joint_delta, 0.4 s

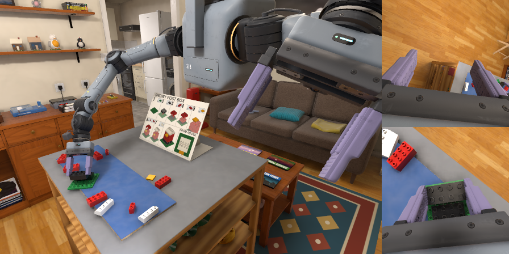R joints 72 49 -111 86 -21 9 -119, 540 -197 69, 26 56 -78, 91 -42 0, 62. L joints 77 125 -57 130 -65 15 -44, 325 531 452, 59 -3 -80, 38 -87 32, 94. Torso joints 749. Base. Camera 508 658 551, -46 -80 -38, -86 51 -2

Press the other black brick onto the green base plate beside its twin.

R493499499498506497497486 B500500500
